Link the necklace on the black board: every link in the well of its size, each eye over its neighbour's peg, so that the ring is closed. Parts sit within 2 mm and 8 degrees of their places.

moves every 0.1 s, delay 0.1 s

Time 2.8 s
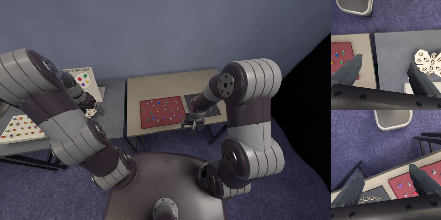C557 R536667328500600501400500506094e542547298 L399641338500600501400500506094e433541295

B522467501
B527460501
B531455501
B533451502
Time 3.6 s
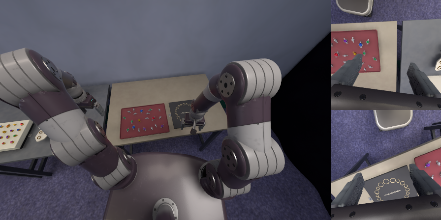C557 R536667328500600500400500506094e538547296 L399641338500600501400500506094e429541293

B537446501
B534449501
B531454502
B527459502
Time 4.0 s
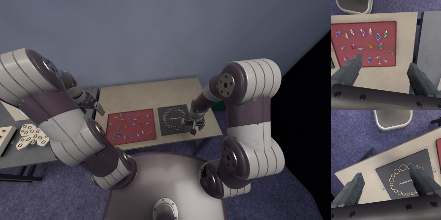C557 R535667328500600500400500507094e538547296 L398641337500600500400500506094e428541292

B523466501
B518473501
B512482500
B507490500
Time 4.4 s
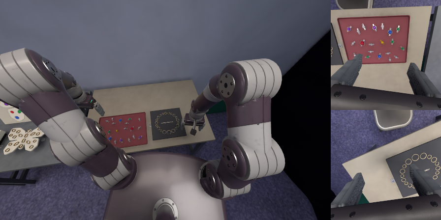C557 R535667327500600500400500507094e539547296 L398641337499600501400499506094e429541293

hold
hold
hold
hold
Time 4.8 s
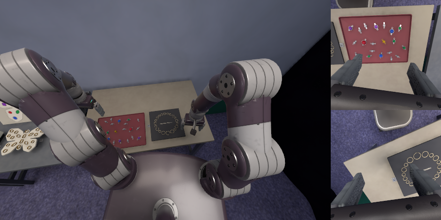C557 R535667328500600501400500507094e541547298 L399641337500600501400500506094e432541294

hold
hold
hold
hold
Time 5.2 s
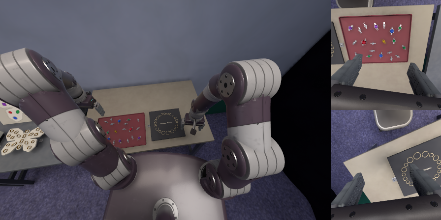C557 R535667328500600500400500507094e541547298 L398641337500600501400500506094e432541294

hold
R501503499e500504500 L501503499e500504500
R501511499e500511500 L501510499e500511500
R501519499e500519501 L501518499e500518500
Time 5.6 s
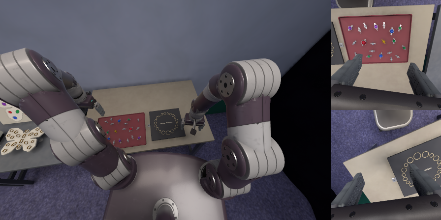C557 R535667328500600500400500507094e541546298 L399641338500600501400500506094e432540294

R501524499e499523503 L501523499e499522501
R500524499e499523503 L501524499e499522502
R500521499e500521501 L500522499e499521501
R501519499e500520499 L500519499e500520500
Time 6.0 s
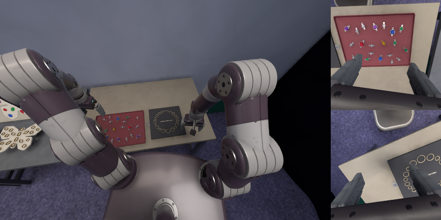C557 R535669328500600500400500507094e541547299 L399643338500600501400500506094e431540295

R501519499e500520500 L501519498e500520500
R501518499e500519500 L501518498e501520499
R501514499e501517495 L501513499e502519497
R501507499e501510494 L501506499e502511497
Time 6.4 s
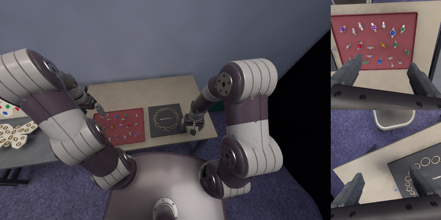C557 R535668328500600500400500507094e541546299 L398643337500600501400500506094e431540295

hold
hold
hold
hold
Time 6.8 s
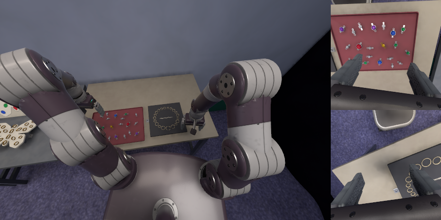C557 R535667328500600500400500507094e541547298 L398641338500600501400500506094e432541294

R508500498500501500500 L504505500500501500460
R517500497500503500500 L509512502500503500460
R530500497500506500500 L516520504500504500460
R542499496500508500500 L521529505500506500482
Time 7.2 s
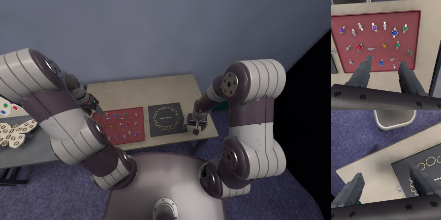C557 R541667328500600500400500510094e543547298 L401645339500600500400500509054e432542296

R551499495500509500500 L525536506500508500500
R557499495500511499500 L529541507501508500500
R560500495500512499500 L530543508501508500500
R561500495500511499500 L529544508501509500500
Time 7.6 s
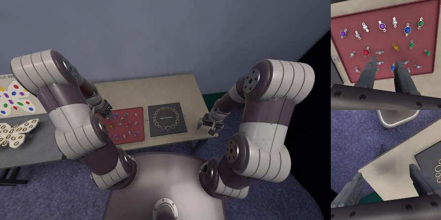C557 R563667326499600500403499525094e555546297 L412662342500600500402500520037e431547305

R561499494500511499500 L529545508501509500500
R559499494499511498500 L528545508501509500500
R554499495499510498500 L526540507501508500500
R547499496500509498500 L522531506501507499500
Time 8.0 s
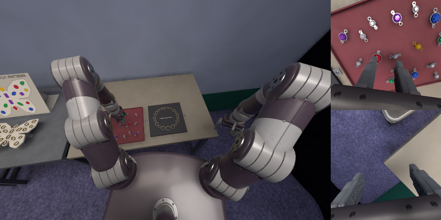C557 R589667324499600500408499540094e569548295 L424682346500600499406500533037e433559319

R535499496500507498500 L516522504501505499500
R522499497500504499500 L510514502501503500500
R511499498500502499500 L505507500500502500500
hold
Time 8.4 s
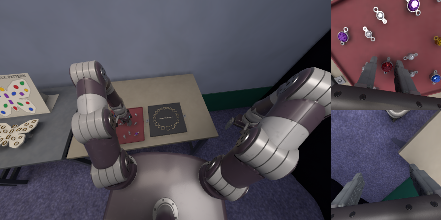C557 R602667323499600500412499548094e577551294 L430691348500600500408500539037e436568326

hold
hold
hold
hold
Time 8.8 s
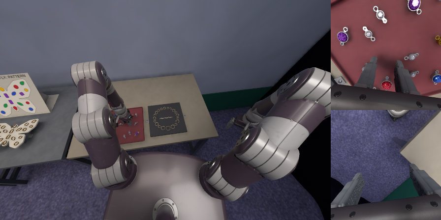C557 R602667323500600500412500548094e578551294 L430691348500600500408500540037e437568327

L500499499
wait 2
L501498504500499500497
L503498512500497500500
L507499525500494500500
L510500534501492500500
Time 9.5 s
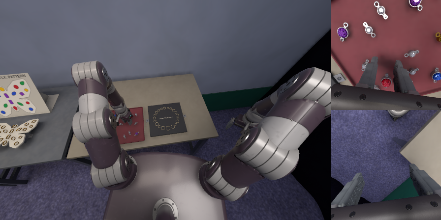C557 R602667323500600500412500548094e578551294 L431691351500600500407500538034e437568328

L508500528501494500500
L504500517500496500500
R499498498 L502500507
hold
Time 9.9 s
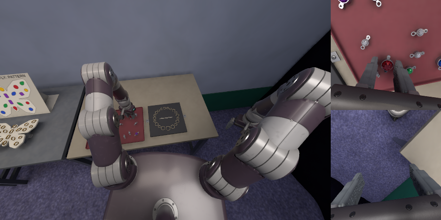C557 R602667323500600500412500548094e578551294 L434691362500600499404500529034e441572331

hold
L499499500
hold
L497500501
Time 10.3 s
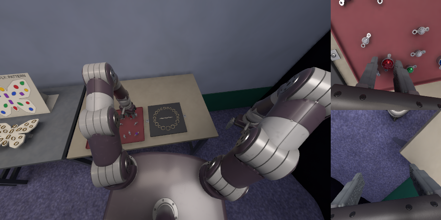C557 R602667323500600500412500548094e578551294 L434691363500600500404500529034e441572332

L495501501
L497504501
L499506500
L500507499
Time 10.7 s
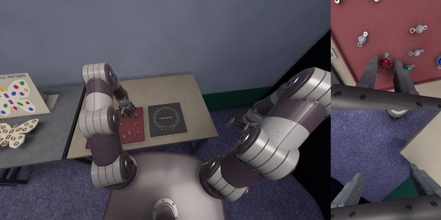C557 R602667323500600500412500548094e578551294 L433692364500600500404500529034e440573332

L500506499
L500504499
L500502499
hold
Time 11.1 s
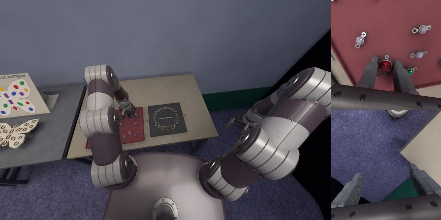C557 R602667323500600500412500548094e578551294 L433695364500600500404500529034e440576333

hold
L499499499500499500491
hold
L500500499501500500497
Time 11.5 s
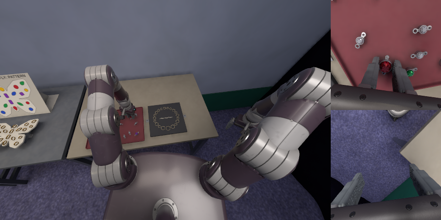C557 R602667323500600500412500548094e578551294 L433695364500600500404500528027e440576333

hold
hold
hold
L500491499
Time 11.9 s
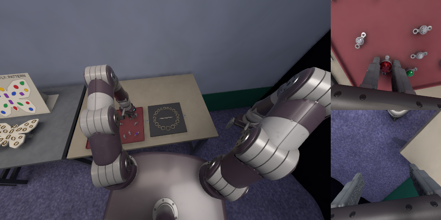C557 R602667323500600500412500548094e578551294 L433695364500600500404500528027e440576333

L501483499
L507481497500504500500
L516484493499508500505
L528487489499514500500
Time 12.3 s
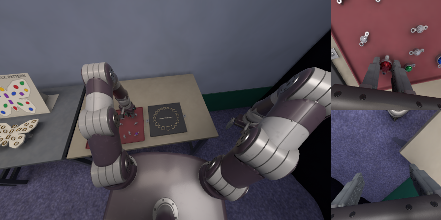C557 R602667323500600500412500548094e578551294 L435690363500600501405500531027e441571331

L540491485500520499500
L550495481500525499500
L556497479500528499500
L558498478499529499500
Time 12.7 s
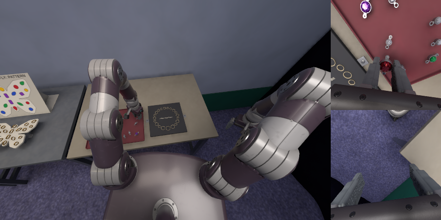C557 R602667323500600500412500548094e578551294 L451686358499600501417499556027e452566328

L559499477499529499500
L559500477500529499500
L558501478500529499500
L553502480499527499500
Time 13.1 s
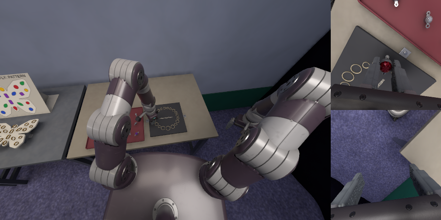C557 R602667323500600500412500548094e577551294 L477686349499600501449499586027e470564323

L545503483499522499500
L532505488500516498500
L521506492500511498500
L510504496500506499500
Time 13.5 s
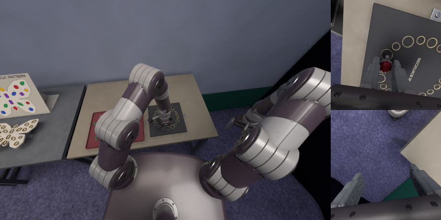C557 R602667323500600500412500548094e577551294 L496687342499600500480500598027e484566319

L503501498
hold
hold
L502499500
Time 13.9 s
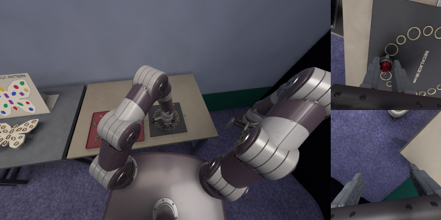C557 R602667323500600500412500548094e577551294 L500689341500600500485500599027e486567318

L505500501
L504501501
L501503500
L499504499
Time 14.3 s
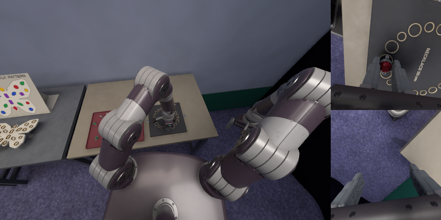C557 R602667323500600500412500548094e577551294 L501689341500600500485500599027e487568318

L499506499
L499506499
L499505499
L499503499
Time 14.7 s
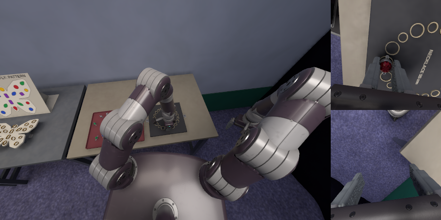C557 R602667323500600500412500548094e577551294 L502692341500600500485500599027e488570319

L499502499
L499501499
L499500499500500500514
L499500499500500500507
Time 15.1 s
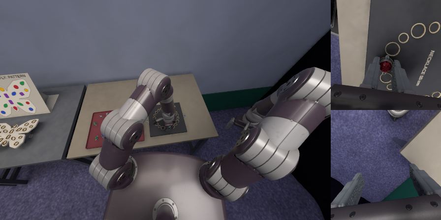C557 R602667323500600500412500548094e577551294 L501693341500600500485500599027e488571320

hold
hold
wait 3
L499491500
L498484499
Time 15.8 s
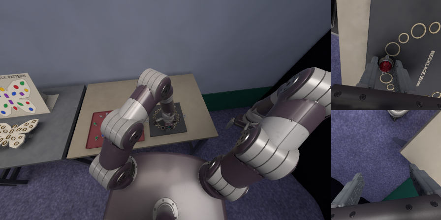C557 R602667323500600500412500548094e577551294 L501693341500600500485500599034e488571320

R499499499 L491484498500497500500
L482488497500493500500
L469492496500488500500
L457495495500484500500
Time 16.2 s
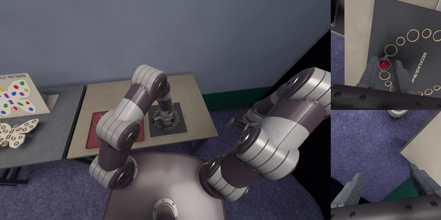C557 R602667323500600500412500548094e577551294 L498687341500600500480500598034e484566318

L447497494500481500500
L440498493500478500500
L437499492500477500500
Re500500499 L437499492500477501500e455496508
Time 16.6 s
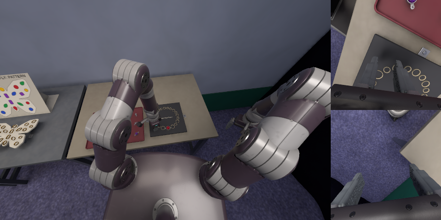C557 R602667323500600500412500548094e577551294 L476686338501600500454500589034e470562320

L437499492499477501500
L437500492499476501500
L437500493500476501500
L437500492500477501500
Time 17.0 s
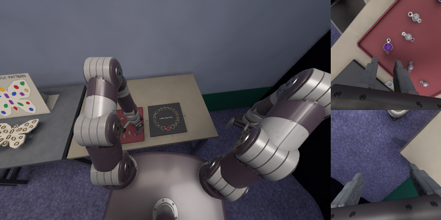C557 R602668323500600500412500548094e577551294 L449686335501600500426500567034e450561322

L437499493500477500500
L437499493500476500500
L436500493500476501500
L438502493500477502500
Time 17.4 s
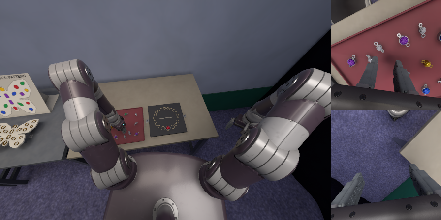C557 R602667323500600500412500548094e578551294 L422686332502600500407501537034e428561317

L444504494500480502500
L451506494499482501500
L464509495499486501500
L476510497500491502500
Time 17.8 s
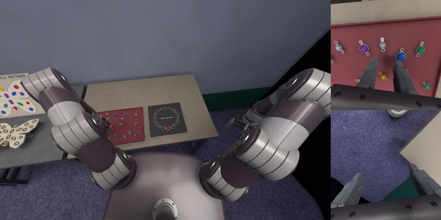C557 R602667323500600500412500548094e578551294 L397688329501600500400501507034e413565312

L488507498
L496502499500499501500
hold
hold
